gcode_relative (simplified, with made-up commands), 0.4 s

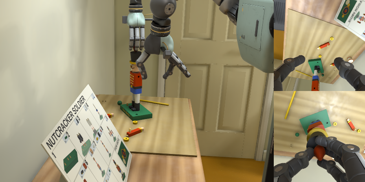R 553 -197 325, -1 6 -100, -7 100 6, 16, tips 0 -18 145, 23 3 145, 0 16 147, -23 1 145. L 519 177 304, 3 -25 -97, 100 7 1, 52, tips 0 36 145, 23 -103 129, 0 -34 146, -23 -103 129. Base. Camera 668 1179 590, -8 -94 -32, -100 8 2

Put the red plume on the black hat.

T1 G91 G1 X-0.7 Y-0.7 Z-3.0 A0.0 B0.0 C0.0 S1.2
T2 G91 G1 X0.0 Y0.0 Z0.0 A0.0 B0.0 C0.0 S51.8
